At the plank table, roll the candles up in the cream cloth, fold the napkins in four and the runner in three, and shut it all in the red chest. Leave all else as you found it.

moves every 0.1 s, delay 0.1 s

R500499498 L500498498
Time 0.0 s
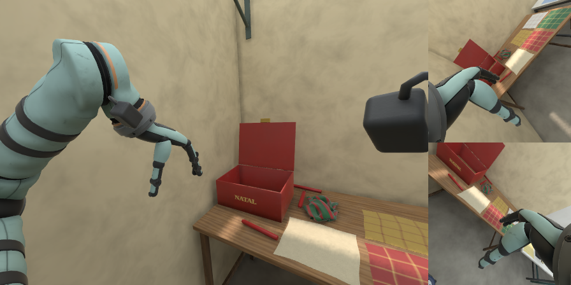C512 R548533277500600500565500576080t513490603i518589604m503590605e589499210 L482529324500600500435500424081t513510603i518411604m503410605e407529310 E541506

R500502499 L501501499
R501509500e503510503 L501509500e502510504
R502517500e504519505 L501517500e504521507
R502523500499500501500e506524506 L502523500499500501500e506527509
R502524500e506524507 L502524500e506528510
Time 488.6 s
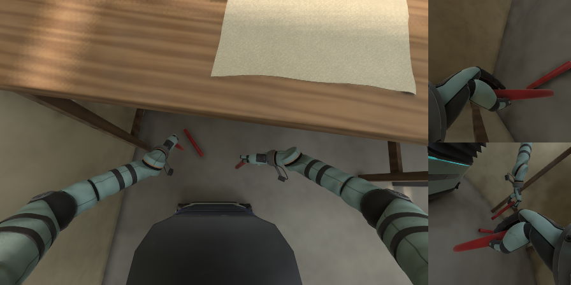C577 R539695274474596509405473513016t513524604i517551604m503554604e596600233 L451696298476593528445511417017t513477604i517447605m503448605e410603233 E500546

R513508485505501500500 L490507495504489505500
R512508485505501500500 L490507496504489504500
R509506488504501499500 L492505497503492503500
R507504492503501499500 L494502498502495503500
R504501496 L497500499502497502500
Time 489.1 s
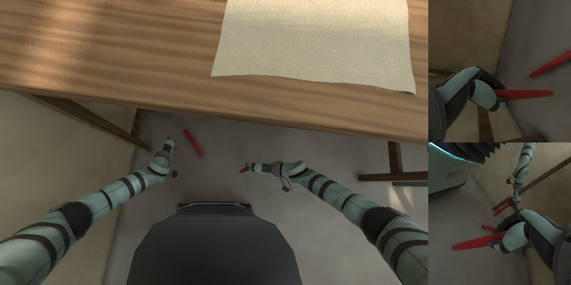C577 R545699267475595517405472512016t513524604i517551604m503554604e596602224 L445700296465589528459512410017t513477604i517447605m503448605e416607228 E500546

hold
hold
hold
hold
hold
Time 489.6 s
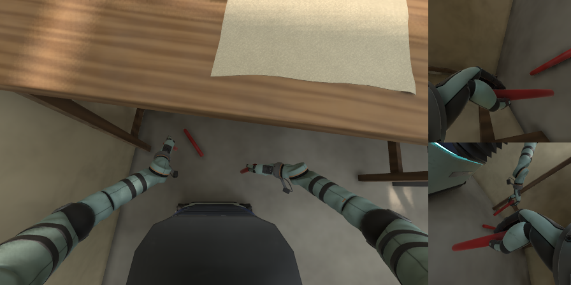C577 R545699267475595518405472513016t513524604i517551604m503554604e596602224 L445700296464589529460513409017t513477604i517447605m503448605e417607228 E500546

R499499501 L500498501
hold
hold
hold
B504499497
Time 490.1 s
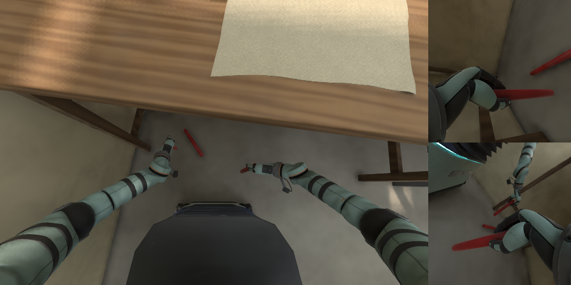C577 R545700267475595518405472513016t513524604i517551604m503554604e595603224 L445700296464589529460513409017t513477604i517447605m503448605e417607228 E500546

B515496488
L500500500 B529492476
B539489468
R500500500500500501500 B543488465
B538490469
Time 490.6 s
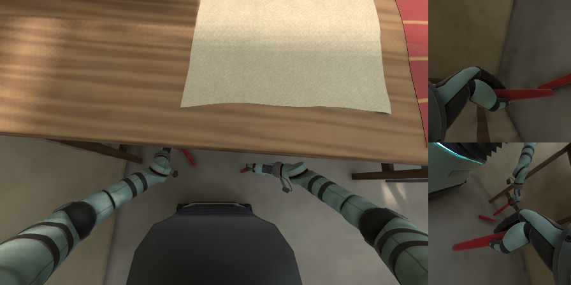C577 R544700267474595517405472513016t513524604i517551604m503554604e595603224 L445701296464589528460513409017t513477604i517447605m503448605e417607228 E500546

B526493479
B511497491
hold
hold
hold
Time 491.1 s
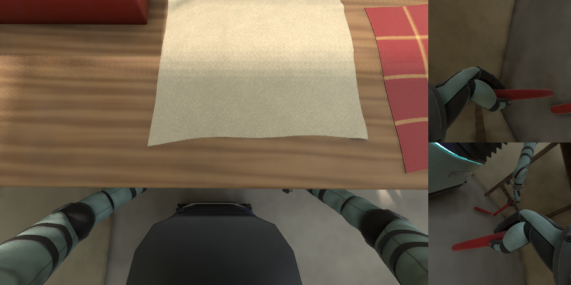C577 R545699268474595518405472512016t513524604i517551604m503554604e595603224 L445700296464589529460513409017t513477604i517447605m503448605e417607229 E500546

hold
Rt499513496i500496499
hold
hold
L500499500
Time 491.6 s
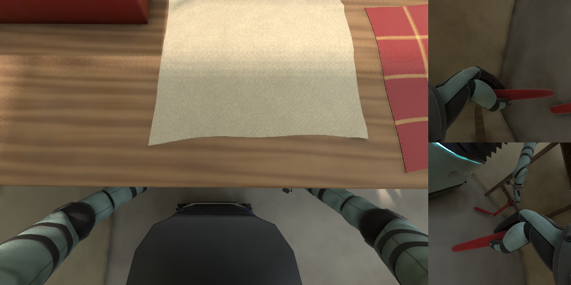C577 R544700267474595518405472513016t512524604i517551605m503555604e595603224 L445700296464589529460513409017t513477604i517447605m503448605e417607228 E500546

L499504500501500501500
L497510500503499503500
L495515499503499503500
L494516498503499503500
L494512498
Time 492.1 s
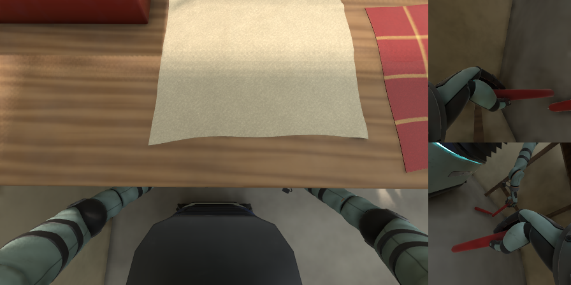C577 R544700267474595518405472513016t511524604i517551605m503555604e595603224 L443707296460586532460516409017t513477604i517447605m503448605e427609232 E500546

L495507496
L494502495
L492499493
L491498493499498500500
Rt501513497 L489498493
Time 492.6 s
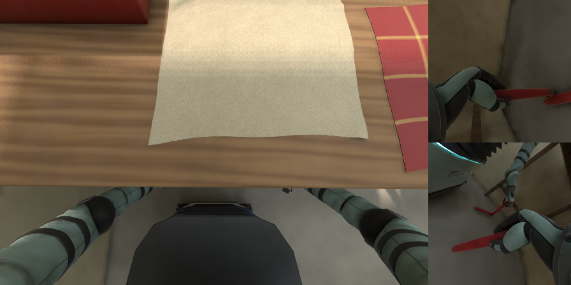C577 R544700267474595518405472513016t511524604i517551605m503555604e595603224 L439710293459586531462515409017t513477604i517447605m503448605e427609231 E500546

L487498491499498500500
L486497489498497499500
L485497488498497500500
L485498487499498500500
L486498487499498500500
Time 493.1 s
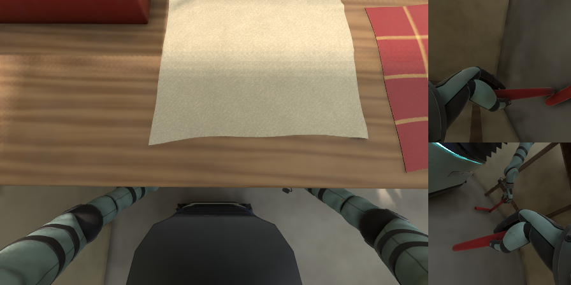C577 R544700267474595518405472513015t512525604i517551605m503555604e595603224 L431710287458587527466513407017t513477604i517447605m503448605e420609226 E500546

L487498487498497500500
L487498486498497500500
L488498486499497500500
L488498486499497500500
L489498485498497500500
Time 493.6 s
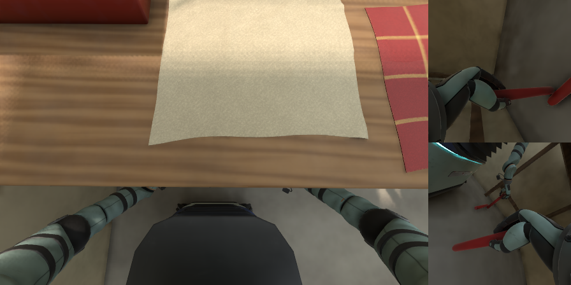C577 R544700267474595518405472513015t512525604i517551605m503555604e595603224 L424709280457588522471510405017t513477604i517447605m503448605e414608220 E500546

Rt502513496 L489498484
L489498485499498500500
L491498484498497500500
L491498484498497500500
L491498484499497500500
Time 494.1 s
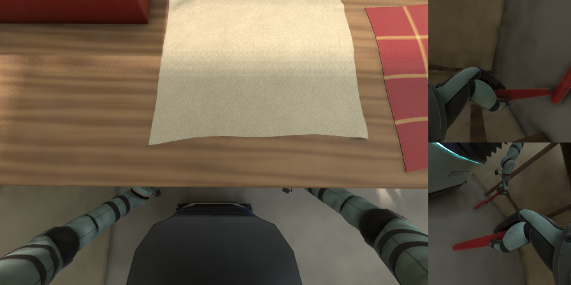C577 R545700267474595518405472513015t513525604i517551605m503555604e595603224 L419709271456588517476506403017t513477604i517447605m503448605e410606214 E500546

L492499484499497500500e494497494
L495499487499498500500
L496499491499499500500
L498498495
hold
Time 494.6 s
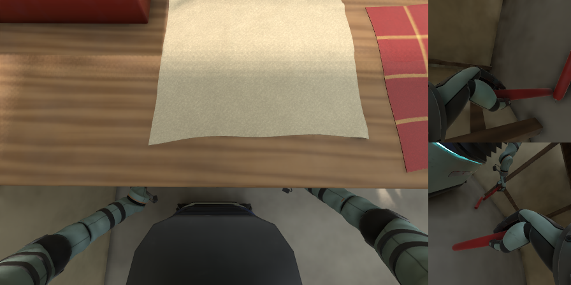C577 R545699267474595518405472513015t513525604i517551605m503555604e595603224 L416709265456589514479505402017t513477604i517447605m503448605e407605211 E500546

hold
hold
L502489504
L505479507
L512474507499504500500
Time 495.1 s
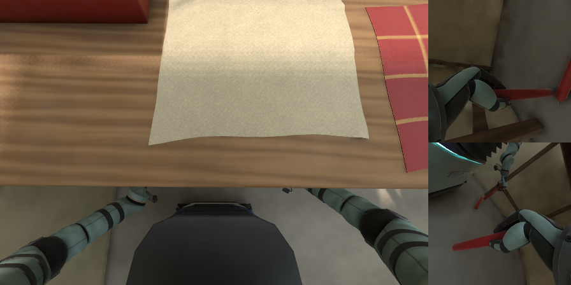C577 R545699267474595518405472513015t513525604i517551605m503555604e595603224 L417705266456589514479505402017t513477604i517447605m503448605e404603209 E500546

L519472506499509500500
L523472506500511500500
L525474504500511500500e487491504
L526474504499512500500
L525475504499512500500
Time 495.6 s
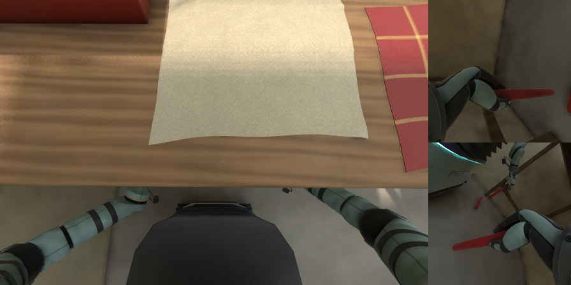C577 R544700267474595518405472513015t513525604i517551605m503555604e595603224 L430691270459589520460503408017t513477604i517447605m503448605e396598209 E500546

L520480503500509500500
L513486502500505500500
L507492501
L502497501500501500500
hold
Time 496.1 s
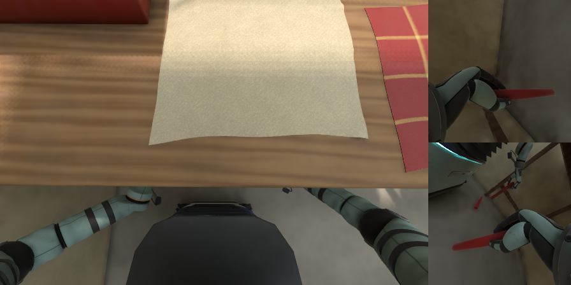C577 R545700267474595518405472513015t513525604i517551605m503555604e595603224 L436685271461589524452502412017t513477604i517447605m503448605e394597210 E500546

L500498500
hold
B493496503
B482490509
B470483514
Rt500513496 B460477518
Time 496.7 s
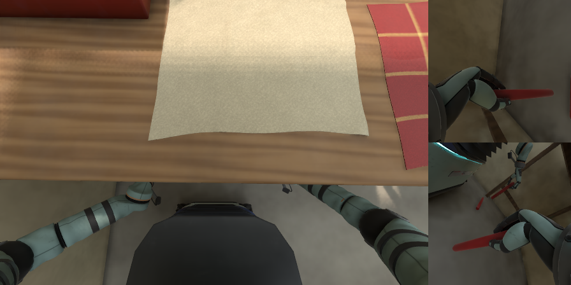C577 R545699266474595518405472513015t513525604i517551605m503555604e597602221 L437684270461589523452502412017t513477604i517447605m503448605e395596206 E500546

B454474522
B451472524
B451472523
B454474521
B461478518
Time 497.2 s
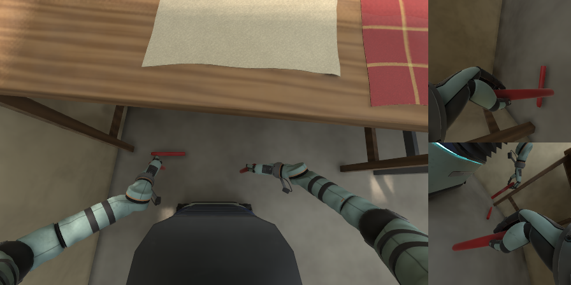C577 R544700268474595518405472513015t513525604i517551605m503555604e596603223 L436684271461589524452502412017t513477604i517447605m503448605e395597208 E500546

B471484514
B483490508
hold
hold
hold
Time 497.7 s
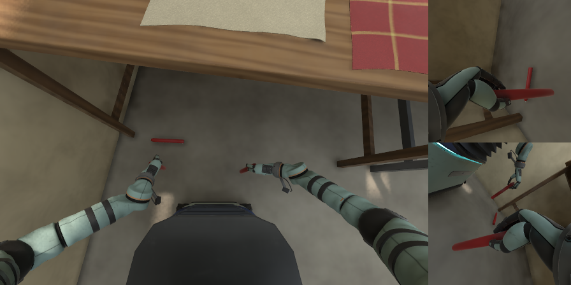C577 R544700268474595518405472513015t513525604i517551605m503555604e594603225 L436685271461589524452502412017t513477604i517447605m503448605e394597211 E500546

hold
hold
hold
hold
R500496501m500494499 L500496500
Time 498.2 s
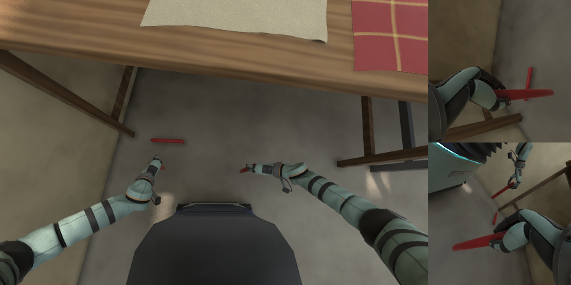C577 R545700267474595518405472513015t513525604i517551605m503555604e595603224 L436685271461589524452502412017t513477604i517447605m503448605e394597211 E500546

R500488503501500500500e496491501 L500488502501500500500e502491501
R500478503e490480501 L500479503e504481500
R500472502501500500500e487474501 L500473502501500500500e505474499
R500473499e488474501 L500473499e505474498
R499477497e486476501 L500477498e505476498
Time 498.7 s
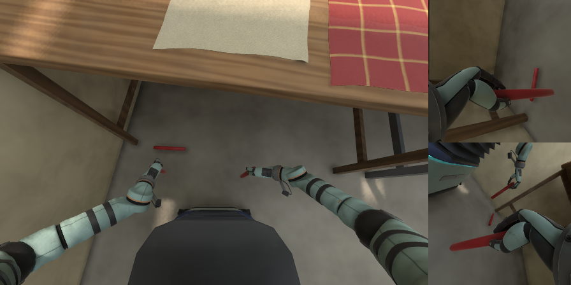C573 R545703277474595520405471512015t512525604i517551605m503555605e592606231 L436687280461589525452504413017t513477604i517447605m503448605e395600217 E500546

R500483497499500500500m501493497e478478504 L500483497499500500500e508478500
R500491496t500514495e469484509 L500492496e510483501
R500498496499500500500t500516494i500494498m501492496e478493507 L500499496499500500500
Rt501518493i500492497m501491496e493500503
R500500500t501516494i500493497
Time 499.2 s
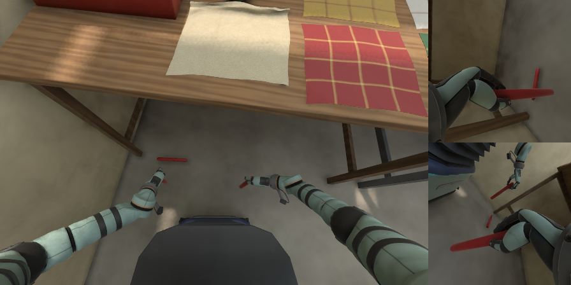C569 R545710281474595518405471513015t512526604i518551605m503555605e582611240 L437695284461589524452502412017t513477604i517447605m503448605e398604223 E500546

R501498501500500499500t500512496i499496499m501492497
R500497500i499497499
R500493500500501499500
R501486500500504499500
R501478500501507498500
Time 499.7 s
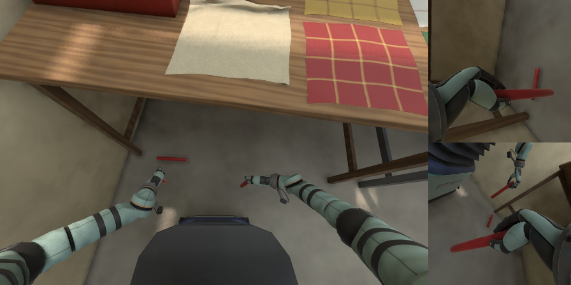C570 R545707281476595518405473515015t512525604i518552605m504555605e588609236 L436695284461589524452502412017t513477604i517447605m503448605e398604222 E500546

R501471500501510497500t501513496i500495499m500492497
R501468500501511498500t501515495i500494498
R501467501501511498500t501517494i499492498m500491497
R500467501501511497500t502518493i499492497m500490496
R500467501501510498500t501516495i499494498m500491497
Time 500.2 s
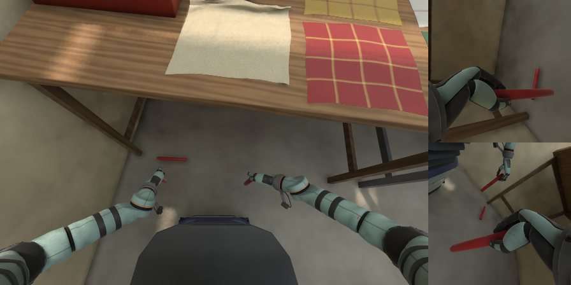C570 R546691281487596523409479535015t512526604i517551605m503555605e607600229 L436694284461589524452502412017t513477604i517447605m503448605e398604222 E500546

R500467501501510498500t502517494i500493497m501491496
R500467501501511497500t502518494m501490496
R501468501501511497500
R501468501501511497500
R501468501501511497500
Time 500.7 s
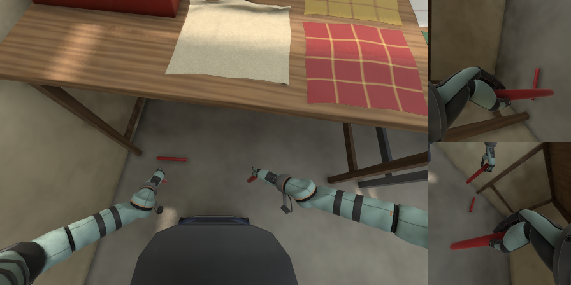C570 R547674282497596526417483553014t513526604i518551604m503555605e618587235 L436694284461589524452502412017t513477604i517447605m503448605e398604222 E500546

R501469501501510497500
R501472500501509497500
R500478500501507498500
R500486501500504499500t500512496i499496499m501492497
R500493500t500511496i499497499
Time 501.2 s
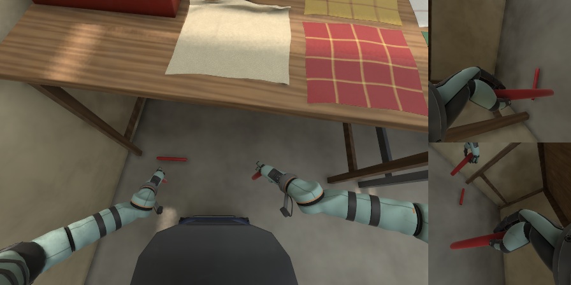C570 R547661283506596527425487565014t513526604i518551604m503555605e621582236 L436694284461589524452502412017t513477604i517447605m503448605e398604222 E500546

hold
R500499500501500500500
hold
R500498499
R500496499 L500496500
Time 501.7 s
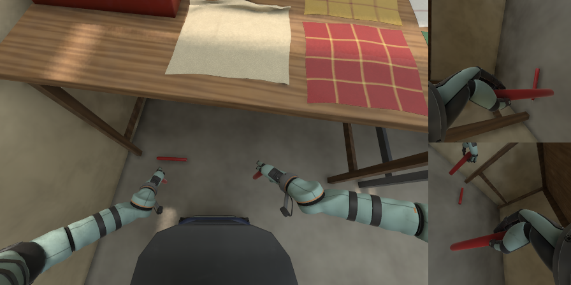C570 R547661283506596527425486565015t513525604i518551604m504555605e621582235 L436694284461589524452502412017t513477604i517447605m503448605e398604222 E500546

R500492500e498497493 L500492501e506497490
R500486501501500500500e496494486 L500486502e512493483
R500479500e495488483 L501479501501500500500e514486483
R500476499e495484484 L500476500e514483484
R499472500e495481486 L500472500e512480484
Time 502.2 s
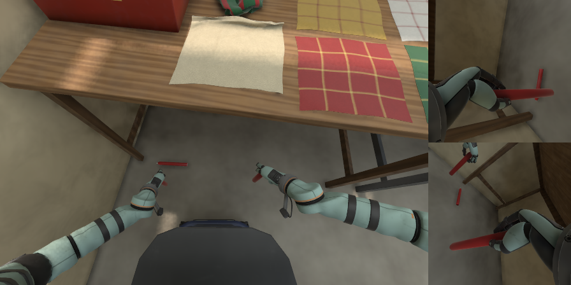C567 R548663289506596528425486565015t513525604i518551604m504555605e620587234 L436696291461589525452503412017t513477604i517447605m503448605e403609220 E500546

R500474500e495481489 L500474499e511480488
R500478500501500500500e495481491 L500478500501500500500e511480492
R500479500e494481493 L500480499e511481493
R500479499e495481493 L500479499e510480494
R500478499e495481493 L500478499e510480494
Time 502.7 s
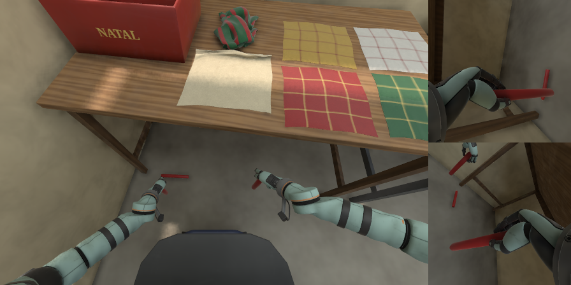C562 R547667299506596529425485564015t513525604i518551604m504555605e618592237 L436700301461588525452504413017t513477604i517447605m503448605e408614224 E500546

R500480499e495481494 L500480499e511480495
R499480499e495481495 L500480499e510480497
R500479499e495480495 L500479499e509480496
R500479499e495480495 L500479499499500500500e510480496
R499479498499500500500e495480496 L501479499e510480496
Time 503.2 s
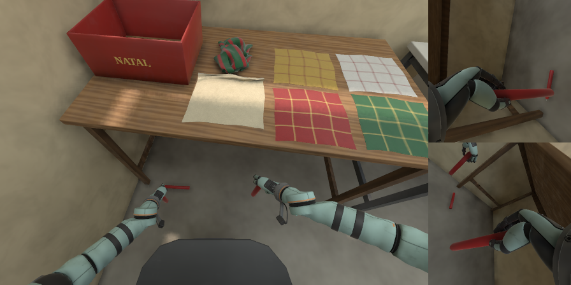C558 R547671307505596529425485564015t513525604i518551604m504555605e615597242 L437704309461589525452503412017t513477604i517447605m503448605e414618229 E500546

R500479498e496480496 L500479499e509480496
R500480499e496481496 L500480498e509481497
R500481499e495482496 L500480498e510481497
R500480498e495482495 L500481498e511481497
R500483498e494483495 L499484498499500500500e513481498
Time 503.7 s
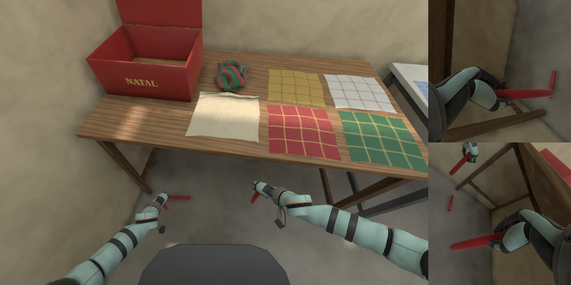C554 R548674314506596528425486565015t513525604i518551604m504555605e613600247 L436708315461589525452503412017t513477604i517447605m503448605e419621234 E500546

R499488499499500500500e493487496 L500488498t502485496e516484500
R500494499t500513496e495494496 L501494498e513492499
Rt500515495i500495499m500491496 Le506499498
Rt500513496i500496499
Rt500512496m500492496
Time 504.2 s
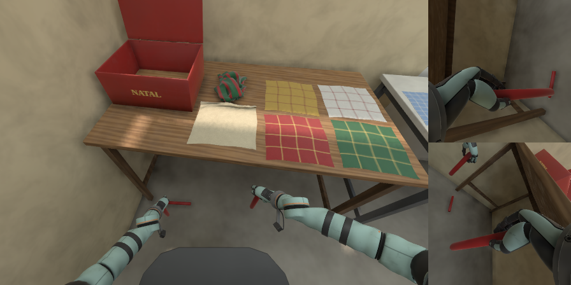C553 R547678316505596527425486565015t513525604i518551605m504555605e611602248 L437711318461589524452502412017t513477604i517447605m503448605e424623236 E500546

Ri499497499
hold
R499489499500502500500
R497477500500505500500
R495466501501507500500
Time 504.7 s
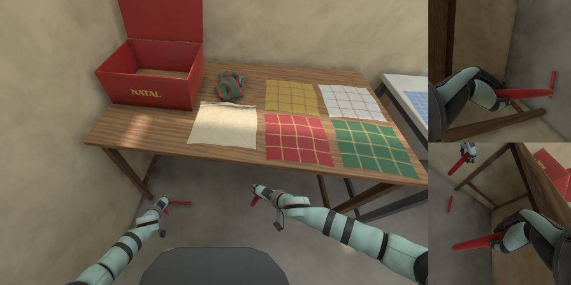C553 R547673316507596526427486567015t513525604i517551605m503555604e612602247 L437711318461589524452502412017t513477604i517447605m503448605e424623236 E500546

R493457501501508500500
R493453501500509500500t500513496i500496499
R493452501500509500500t500515495i500495498m501491496
R493452501500509499500t501517494i500493498
R493453501500510499500t501518494e496501508
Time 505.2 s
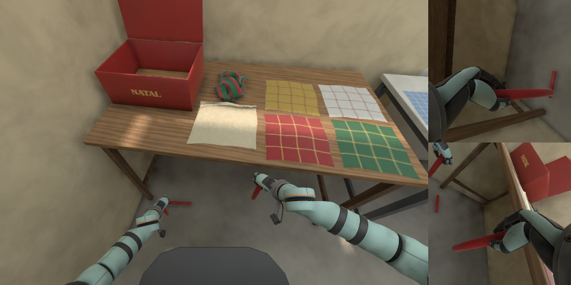C553 R544649317511596525440486579015t513525604i518551604m504555604e613601246 L437711318461589524452502412017t513477604i517447605m503448605e424623236 E500546

R492453502500510500500m500490496
R492452502501509500500
R493452501501509500500
R493452501500510500500
R492452502500510499500
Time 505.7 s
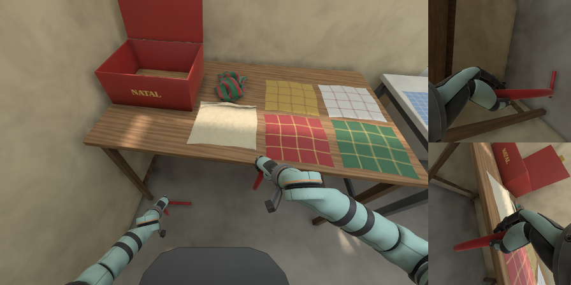C553 R540623318515596523455486588014t513526604i518551605m503555604e607604253 L437711318461589524452502412017t513477604i517447605m503448605e424623236 E500546

R492452502500509499500e471508531
R492452501500509500500e465507533
R492452501500510500500
R493458502500509499500
R493468503500507499500
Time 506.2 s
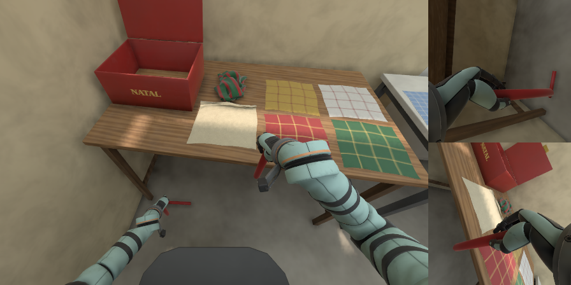C553 R537598319519596520471486595014t513526604i518551605m503555604e586609269 L437711318461589524452502412017t513477604i517447605m503448605e424623236 E500546

R491473504501505500500e495475536
R492475504500505500500e543430556
R494482513499507503500e532439543
R490489523499508508500e502474521
R483496531499506511500e492491512
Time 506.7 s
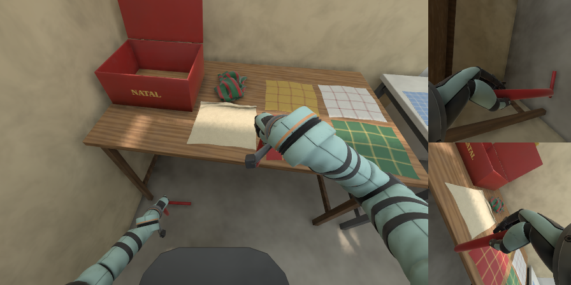C553 R532588326516597518484485597014t513526604i518551605m503555604e590589288 L437711318461589524452502412017t513477604i517447605m503448605e424623236 E500546

R480501536500505512500e489499507
R479504539501505512500e485503505
R480506539501505512500e482506503
R480507539501505513500e482505503
R480507539501505513500 L500498499
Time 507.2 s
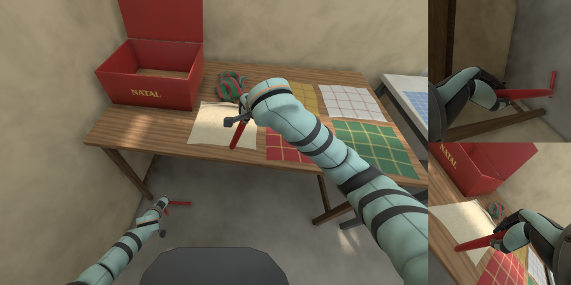C553 R521591347496599516498484599014t513526604i518551605m503555604e581590291 L437711318461589524452502412017t513477604i517447605m503448605e424623236 E500546

R480507539502505512500
R480507538502505512500
R480507538501505513500
R481507538501505512500
R484505532502504510500
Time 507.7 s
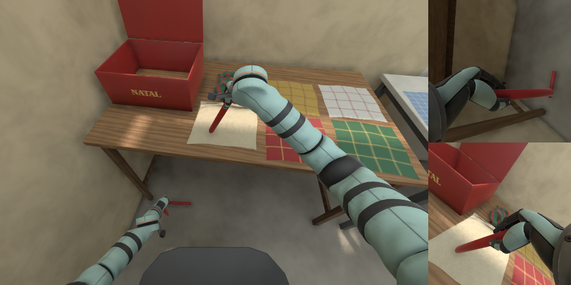C553 R509596369477596518511485598014t513526604i518551605m503555604e571587296 L437711317461589524452502412017t513477604i517447605m503448605e424623235 E500546

R489503522502503507500
R494501511502502504500
hold
Rt499513496i499496499m501492497
Rt499511496i499497499
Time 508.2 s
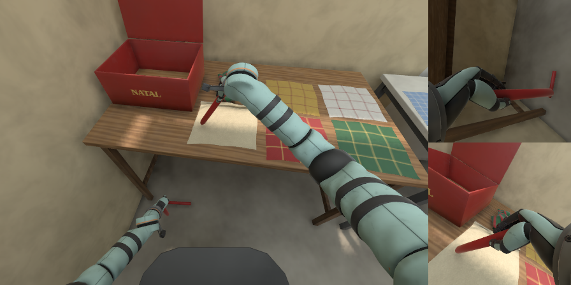C553 R506597376471594520515484597014t513526604i518551605m503555604e568585297 L437711317461589524452502412017t513477604i517447605m503448605e424623235 E500546

hold
hold
hold
R501499498
hold
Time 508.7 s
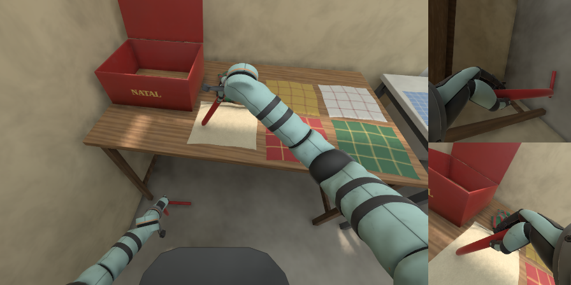C553 R506597376471593520515484597015t512525604i517551605m504555604e568586297 L437711317461589524452502412017t513477604i517447605m503448605e424623235 E500546

R501498498
hold
hold
R501502500500499501500
R501506500
R501507500499500501500t501512497m500493498
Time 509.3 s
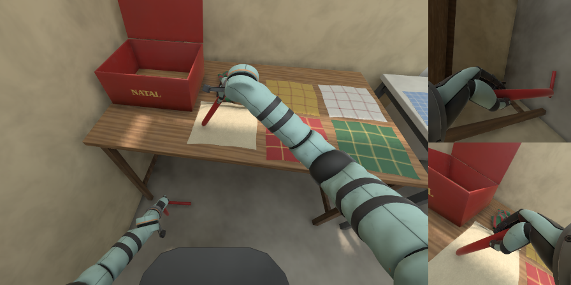C553 R506599376470593520515484598015t512525604i517551605m504555604e568586297 L437711317461589524452502412017t513477604i517447605m503448605e424623235 E500546

R502505499500500502500
R509507497501500507500
R517510496502500512500
R521511496502500515500
R521512496502500516500t501514495i500495498m501491496e526514483
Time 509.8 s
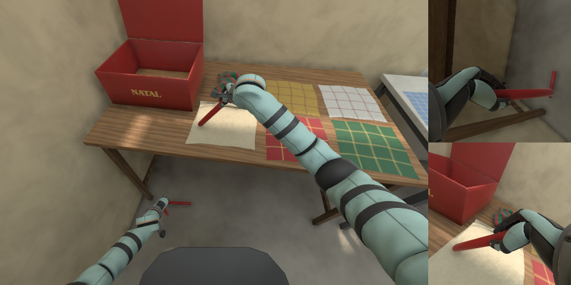C553 R510604375458588521517485597015t512525604i517551605m503555605e576593291 L437711317461589524452502412017t513477604i517447605m503448605e424623235 E500546

R520513497502500515500t501512496i500497499m501492497
R518515497502500515500t501513496i500496499
R516516497503500516500t501512496i499497499m500492497
R515517497503500515500
R514516497502500514500t501514496i499495499
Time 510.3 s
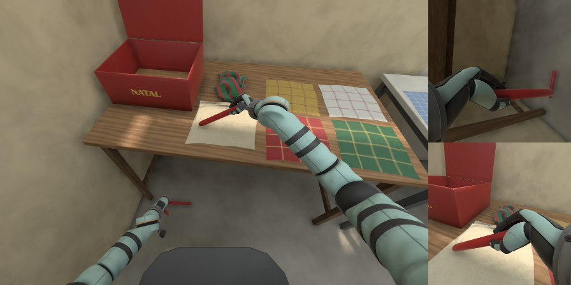C553 R519612374434571525521486597015t512525604i518551605m504555605e586600280 L437711317461589524452502412017t513477604i517447605m503448605e424623235 E500546

R512515497502500514500t501512497i500496499
R510515497502500513500
R509514498502500511500
R506508498501500506500
Lt500485496m500503499
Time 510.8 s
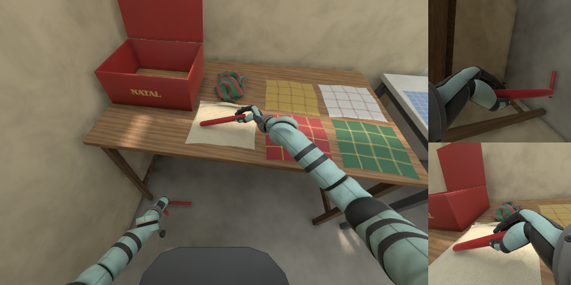C553 R525620373420553527524488596015t513525604i518551605m503555605e590603274 L437711317461589524452502412017t513477604i517447605m503448605e424623235 E500546

R499498499
hold
hold
hold
hold
hold
